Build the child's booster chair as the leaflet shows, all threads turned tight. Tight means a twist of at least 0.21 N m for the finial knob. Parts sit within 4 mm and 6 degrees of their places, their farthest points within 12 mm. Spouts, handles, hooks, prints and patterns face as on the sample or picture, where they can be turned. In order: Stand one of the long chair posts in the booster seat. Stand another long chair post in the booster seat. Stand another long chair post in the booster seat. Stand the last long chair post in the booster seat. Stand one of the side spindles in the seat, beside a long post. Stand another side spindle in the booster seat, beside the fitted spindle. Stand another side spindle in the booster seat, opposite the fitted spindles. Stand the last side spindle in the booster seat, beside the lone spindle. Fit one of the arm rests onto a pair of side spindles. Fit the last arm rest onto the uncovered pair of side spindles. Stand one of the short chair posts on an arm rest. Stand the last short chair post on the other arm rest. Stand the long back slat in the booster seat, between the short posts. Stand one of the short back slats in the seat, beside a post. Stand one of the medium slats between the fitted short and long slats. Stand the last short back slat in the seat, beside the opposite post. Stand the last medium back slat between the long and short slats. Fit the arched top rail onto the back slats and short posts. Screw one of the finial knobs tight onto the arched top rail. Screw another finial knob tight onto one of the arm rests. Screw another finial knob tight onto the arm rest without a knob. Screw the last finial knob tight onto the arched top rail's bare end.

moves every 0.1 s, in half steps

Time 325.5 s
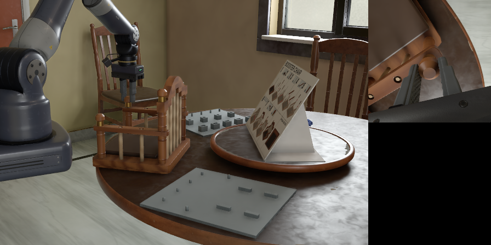C516 R454596657500600499420500560027e427484597

R499498497500606500500
R499498497500608500500
R499498497500608500500
R498498499500608500500
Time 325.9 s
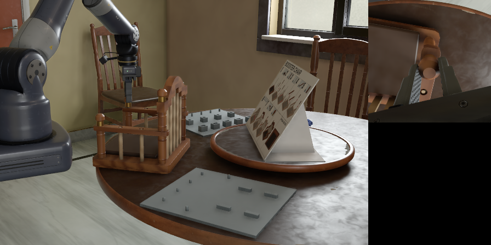C516 R454596657500600499488501599027e427484597

R498498499500608500500
R498498499500608500500
R498498499500608500500
R500498500500608500500
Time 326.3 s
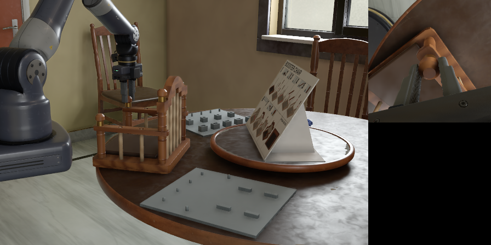C516 R454596657500600499564501577027e427484597

R500498500500606500500
R500498500500608500500
R500498500500610500500
R500498500500600500510
